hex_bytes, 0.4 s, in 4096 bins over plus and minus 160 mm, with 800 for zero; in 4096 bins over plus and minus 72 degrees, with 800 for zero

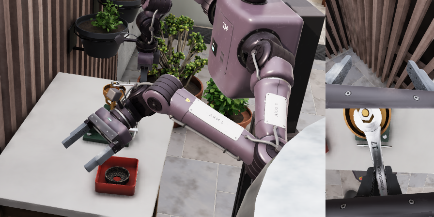R 12 824 1540, 0 100 2, 0 -2 100, 19. L -130 746 1010, -71 47 -53, -60 0 80, 98. Base. Camera 1839, 5 51 86, 100 -9 0

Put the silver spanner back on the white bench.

819877798802805735FEF7FD7EC80F8008008001C97FE805802
